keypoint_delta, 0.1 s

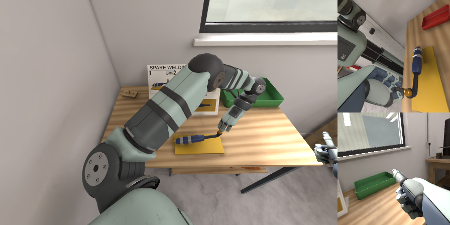R 462 417 209, -46 51 73, 82 -7 57, 0, tips 55 80 67, 19 34 50, 5 31 48, -10 29 45. L 237 481 334, 1 100 1, 72 -2 69, 3, tips 12 -30 104, 20 -48 105, 5 -44 105, -8 -34 56. Base. Head 52 49. Camera 1487, 0 75 66, 100 0 0

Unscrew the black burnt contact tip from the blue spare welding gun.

R499500501500500500500500500t499500500i500504498m500505497r500502497 L499500502491499501512499498t502489497i499505498m500502498r500500497 B500500500
